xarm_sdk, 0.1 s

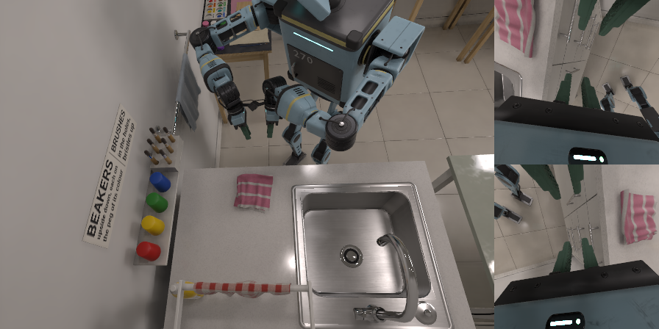R 450 -66 979, 10 44 -89, 67 63 38, 20. L 389 3 983, 38 15 -91, -67 -64 -38, 20. Base. Camera 861 440 1975, -27 -37 -89, -66 75 -11
right.set_servo_cartesian([450.0, -66.4, 979.5, 156.8, -13.6, 138.9])
right.set_gripper_position(158)
left.set_servo_cartesian([388.7, 3.4, 983.2, -157.5, -8.1, -49.7])
left.set_gripper_position(157)
base.move(0.0, 0.0, 0.0)

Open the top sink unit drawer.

right.set_servo_cartesian([453.5, -64.2, 977.9, 157.0, -13.7, 138.9])
left.set_servo_cartesian([391.9, 5.8, 981.2, -157.8, -8.0, -49.6])
base.move(1.9, 1.3, 0.0)
